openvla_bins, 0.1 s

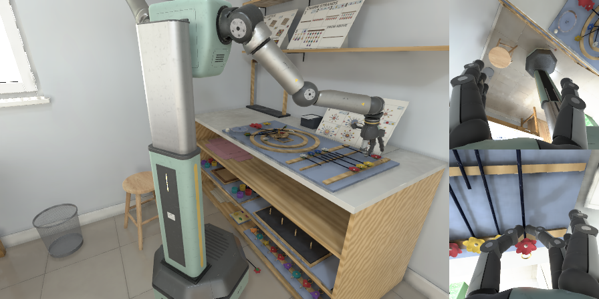R 679 17 1115, 14 89 43, 85 -33 42, 0, tips 0 -9 145, 23 80 144, 0 9 146, -23 80 144. L -217 -598 1436, 1 92 38, 84 19 -50, 126, tips 0 76 145, 23 -74 147, 0 -74 147, -23 -74 147. Base. Camera 1308, -2 -92 -38

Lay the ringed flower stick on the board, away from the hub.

128 130 127 128 129 129 1 128 128 128 128 128 128 128 128 128 128 128 128 128 128 128 128 128 128 255 128 128 128 128 128 128 128 128 128 128 128 128 128 128 128
